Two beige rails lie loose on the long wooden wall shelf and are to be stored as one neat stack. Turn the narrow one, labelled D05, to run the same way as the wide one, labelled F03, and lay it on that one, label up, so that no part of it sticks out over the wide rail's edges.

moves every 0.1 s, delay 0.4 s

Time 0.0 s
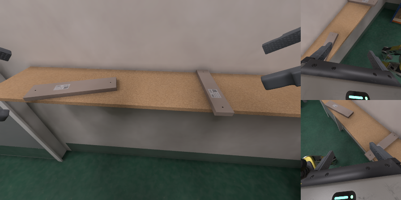C541 R551523302440566546552488584110e626542257 L444529296551565556537542417110e375550247

hold
R499501504499501500500
R498502510497504500500
R497504518494507500500
R497506526492510499500
R497509531490513499500
R497512534489514499500
R499515535490515498500
R500516535490515498500
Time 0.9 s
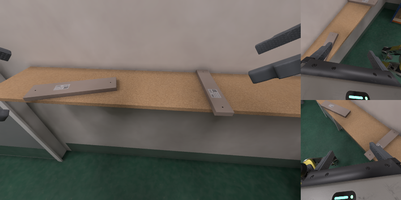C541 R550525310445570546560495580110e623541263 L444529296551565556537542417110e375550247

R502518534490515498500
R504521534491516497500
R506523533492516496500
R508525532492516496500
R510528532493516497500
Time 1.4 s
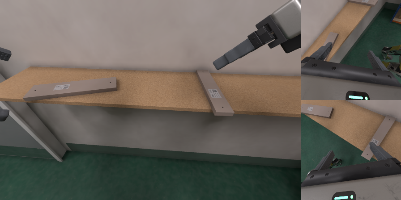C541 R549533329460581544580507560110e615539276 L444529296551565556537542417110e375550247

R512530532494516496500
R515532530495517496500
R517533529497517496500
R520533526498517496500
R521532524500517496500
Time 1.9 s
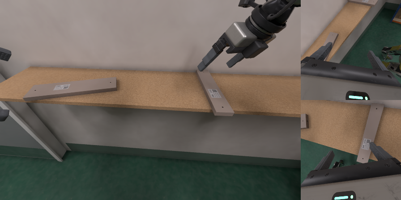C541 R554548347479589540594508532110e608540283 L444529296551565556537542417110e375550247

R519527519501515496500
R515520512501511497500
R510511507502506499500
R506506503501503499500
R503502501501502500500
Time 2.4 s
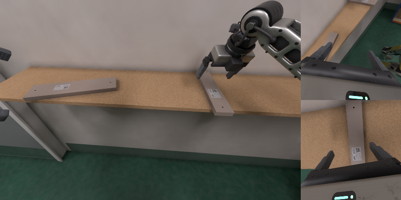C541 R565565360498591541600501501110e604544285 L444529296551565556537542417110e375550247

hold
R500500500500500500500
hold
hold
R500503501
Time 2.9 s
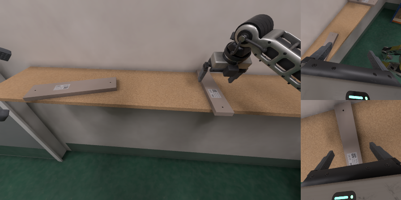C541 R568569362502591542600500494110e605546284 L444529296551565556537542417110e375550247

R500508502
R500515503
R499520504
R499520504
R500515503
R500509501
hold
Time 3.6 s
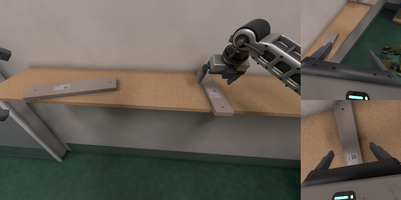C541 R568573363502591542600500494110e604548284 L444529296551565556537542417110e375550247

hold
R500500500500500500460
R500500500500500500460
R500500500500500500460
R500500500500500500460
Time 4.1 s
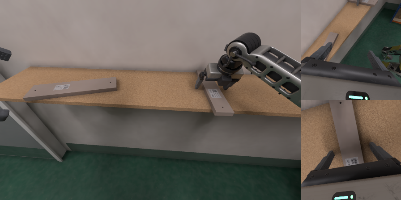C541 R567579364502591542600500494110e604550283 L444529296551565556537542417110e375550247

R500500500500500500460
R500500500500500500490
R500500500500500500490
R500500500500500500490
hold
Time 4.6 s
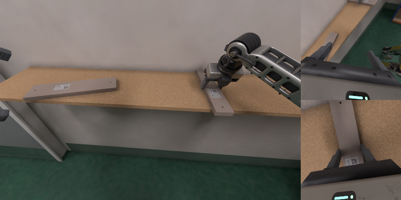C541 R567579364502591542600500494060e604550283 L444529296551565556537542417110e375550247

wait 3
R497492497
R493485494
R482478493500501500500
R470477493500503500500
R459483496500505499500
R453493500500507499500
R450498502500507500500
R450498502501507501500
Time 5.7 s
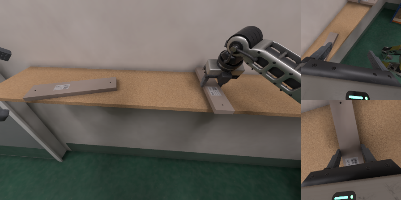C541 R562572362503591542600500493060e601547287 L444529296551565556537542417110e375550247

R450498502501507500500
R450498501500507500500
R450498501500506500500
R451500502501506500500
R456507502501506500500
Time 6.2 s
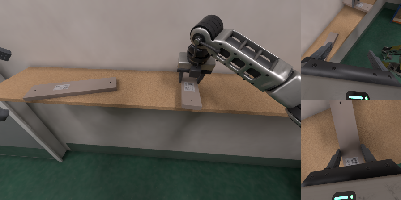C541 R536569362509591541598500480060e581544298 L444529296551565556537542417110e375549247

R464516503500504500500
R477519503500502501500
R488517502
R495513500
R498509499500500500500
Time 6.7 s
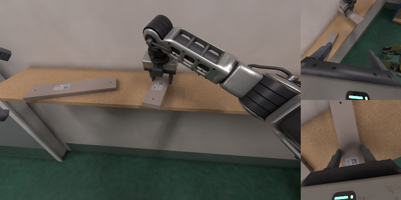C541 R510571363514591540595499468060e558542302 L444529296551565556537542417110e375549247

R500504500
hold
R501500500
hold
R500500500500501500536
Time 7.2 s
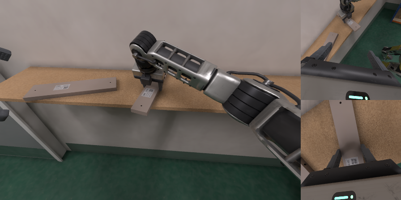C541 R505579364514591540594500467060e555545301 L444529296551565556537542417110e375550247

hold
hold
hold
R500499500
R500493499
R500484497
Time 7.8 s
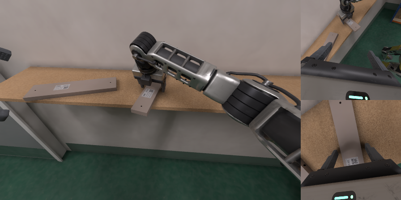C541 R505579364514591540594500466096e555545301 L444529296551565556537542417110e375550247

R503472494500499500500
R510465490501498499500e515481502
R523468486503496499500e532482501
R534476483505495499500e548484497
R541483481505494499500e556483492
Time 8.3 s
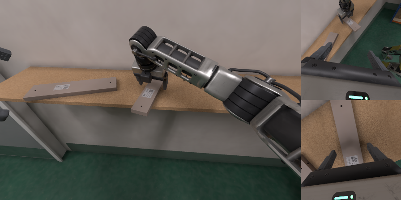C541 R506572362514591540594500467096e556542302 L444529296551565556537542417110e375550247

R543487480505494499500e555489487
R544488480504494499500
R544487481504494499500
R544487481505494499500
R543488480505494498500
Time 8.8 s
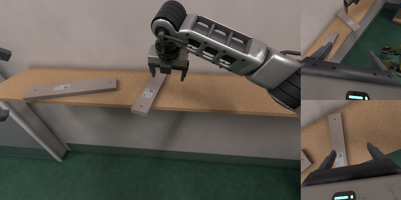C541 R524559353511586549597501476096e581533299 L444529296551565556537542417110e375550247

R540488481505494498500
R536489484504494499500
R527492488503496499500
R518495492502498499500
R508498496
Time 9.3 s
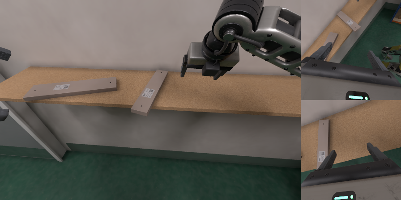C541 R547552343507581558599500487096e605533285 L444528296551565556537542417110e375549247

hold
R500500501
hold
hold
hold
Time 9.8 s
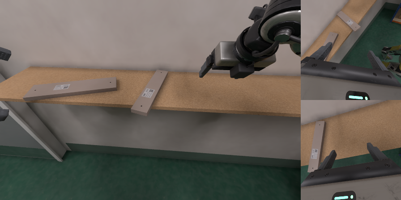C541 R555549339505579561600499492096e613533278 L444528296551565556537542417110e375549247

L496505505500501497500
L492512510500502493500
L487519517499504488500
L486523523499504485500
L489526529498504483500
L495525533497503482500
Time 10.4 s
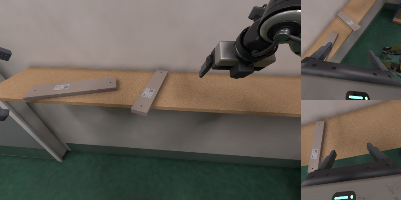C541 R555549339506579561600499492096e613533278 L442530297554564555537540417110e377556247

L506523538495502483500
L516521541493500484500
L527517542492498488500
L535512539491496492500
L540509536489494496500
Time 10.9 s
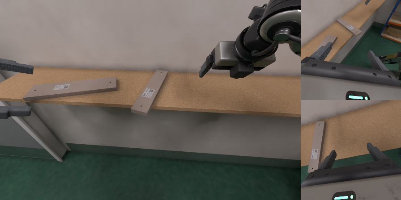C541 R555549339506579561600499492096e613533278 L438543312575546548541524412110e387577245

L543507534489493498500e500483537
L544506532489491501500e509486544
R500500500 L545506529488490504500e518490550
L545507528488488506500e527493552
L543508527488487507500e535493552
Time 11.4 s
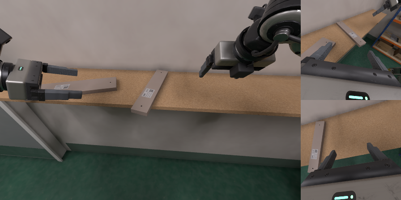C541 R555549339506579561600499491096e613533278 L455551333579542545548501413110e387571259

L541508524489487508500e539492548
L537509522489486509500
L533510521490485510500
L530511519491485510500
L528512517492486510500
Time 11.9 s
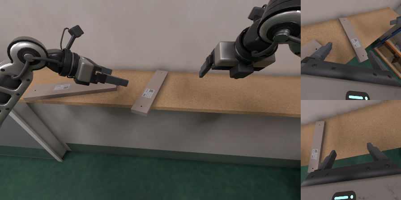C541 R555549339506579561600499491096e613533278 L480556348566559548565489425110e403568286

L525512516492486510500
L522513515493485510500
L519513514494486510500
L515511510495489508500
L510507507497492505500
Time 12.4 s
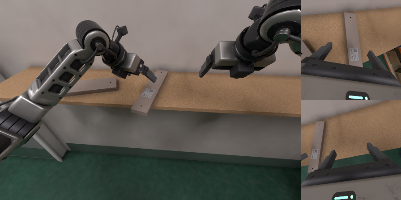C541 R555549339506579561600499491096e613533278 L497563359540577549584491446110e426560303

L505504504498495503500
L502502502
hold
L500501500500500500500
hold
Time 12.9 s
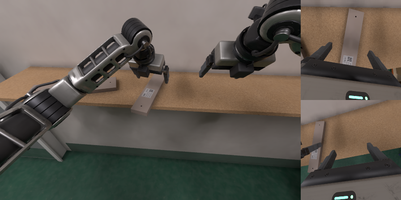C541 R555549339506579561600499492096e613533278 L505568365518586547594500466110e440555308

L500500500
L500501500
L500505501
L500511502
L501516504
L502519504
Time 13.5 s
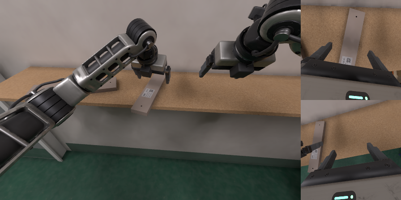C541 R555549339506579561600499492096e613533278 L506569365517587547594500467110e441555308

L502517503
L501513502
L500507501
hold
hold
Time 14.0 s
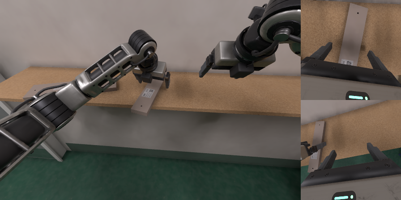C541 R555549339506579561600499492096e613533278 L506577367517587547594500467110e441558307

L500499500500500500460
L500499500500500500460
L500500500500500500460
L500500500500500500460
L500500500500500500460
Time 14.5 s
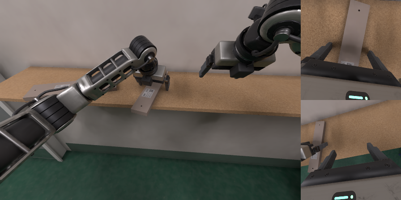C541 R555549339506579561600499492096e613533278 L506579367517587547594500467104e440559306

L500500500500500500490
L500500500500500500490
L500500500500500500490
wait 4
L497492499
L493482498
L486470496500502500500
L479465494500505500500
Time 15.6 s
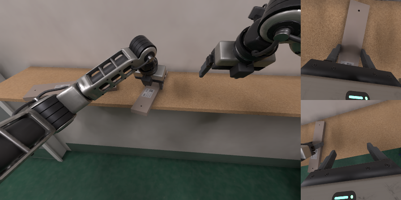C541 R555549339506579561600499492096e613533278 L506579367517587547594500467059e440559306

L469473495501510500500e474495497
L461486497500515500500
L457495498500518500500
L458497497500518500500
L459498497500518500500
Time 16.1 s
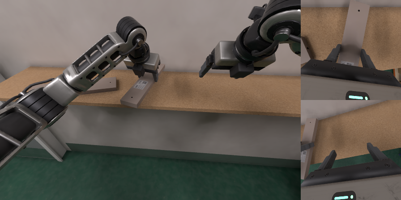C541 R555549339506579561600499492096e613533278 L497565365521586546591500459059e433554307

L458498497500518500500
L456500498500517500500
L455501499500517500500
L454502500500518500500
L452503500500518500500
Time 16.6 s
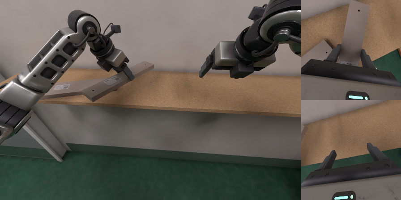C541 R555549339506579561600499492096e613533278 L474564363535586536572500430059e413555299

L450504501500517501500
L450506502500517501500
L451506502500517500500
L454507502501515500500
L464506502501511501500
